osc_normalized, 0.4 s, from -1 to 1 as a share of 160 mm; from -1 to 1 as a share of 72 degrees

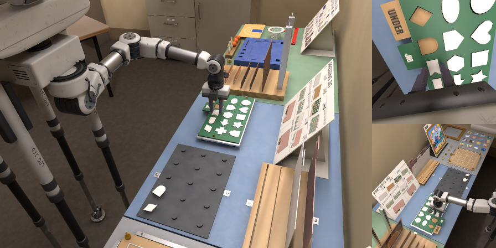R 597 398 46, 0 0 -100, 100 1 0, 32. Base. Camera 896 -564 786, -33 70 -63, 93 37 -8

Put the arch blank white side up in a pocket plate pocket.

[-0.062, -0.469, 0.134, 0.001, -0.001, -0.037, 0.37, 0.000, 0.000, 0.000]
